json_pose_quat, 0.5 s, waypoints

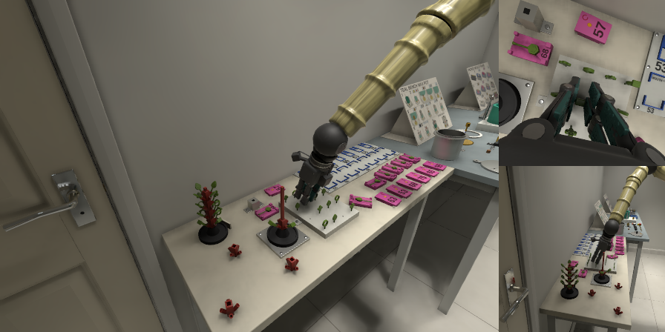R 816 -40 54, 34 -2 -94, -4 -100 1, 19. Camera 400 473 506, 72 -52 -46, -61 -79 -7
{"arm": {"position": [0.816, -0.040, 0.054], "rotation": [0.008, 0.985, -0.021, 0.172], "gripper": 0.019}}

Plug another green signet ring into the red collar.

{"arm": {"position": [0.817, -0.038, 0.085], "rotation": [0.007, 0.985, -0.022, 0.172], "gripper": 0.000}}
